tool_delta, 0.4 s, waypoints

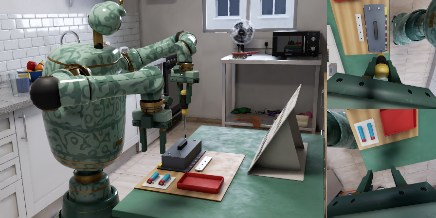R -43 391 1094, 0 100 1, 92 0 -38, 50. L 75 337 1516, -4 100 -4, -79 0 62, 29. Base. Camera 568, -1 24 97, 100 3 0

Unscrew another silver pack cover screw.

L500501500495500595490 B500500500
